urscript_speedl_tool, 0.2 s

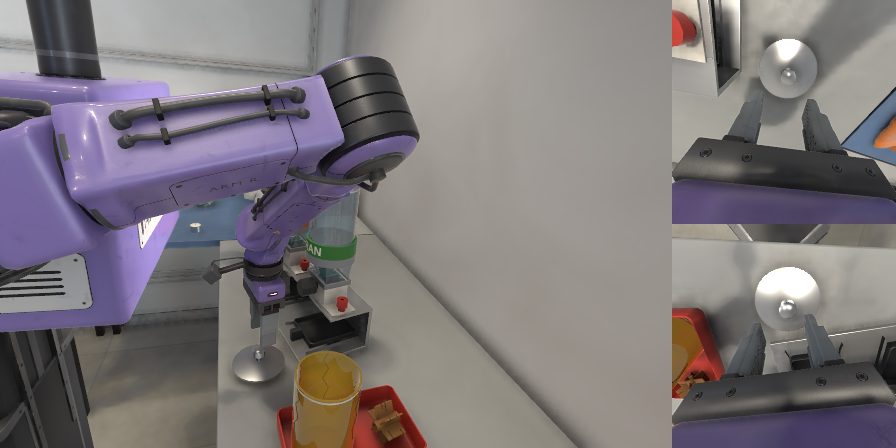R -104 446 568, 0 100 0, -49 0 87, 48. L -100 415 1009, 0 100 0, -49 0 87, 48. Base. Camera 538, 3 36 93, 100 -8 0

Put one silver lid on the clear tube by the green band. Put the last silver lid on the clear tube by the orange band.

speedl(in_tool([0.013, 0.017, 0.054, 0.00, 0.00, 0.00]), a=5) # right
rq_move(124) # right
speedl(in_tool([0.027, 0.014, 0.110, 0.00, 0.00, 0.00]), a=5) # left
rq_move(125) # left
set_base([0.000, 0.000, 0.00])
